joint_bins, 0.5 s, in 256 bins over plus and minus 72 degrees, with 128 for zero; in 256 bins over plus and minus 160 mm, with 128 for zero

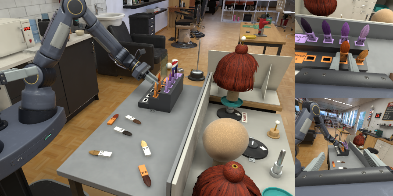R joints 40 -13 26 126 76 79 47, 342 -88 358, 29 95 -7, 93 -27 24, 110. L joints 12 25 -40 107 103 40 46, 517 478 111, 85 0 -53, 0 -100 0, 21. Torso joints 467. Base. Camera 836 -460 559, -32 82 -48, 93 36 -2

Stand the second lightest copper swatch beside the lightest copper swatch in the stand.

128 128 128 128 128 128 128 255 132 134 129 128 136 132 120 1 128 128 128 128
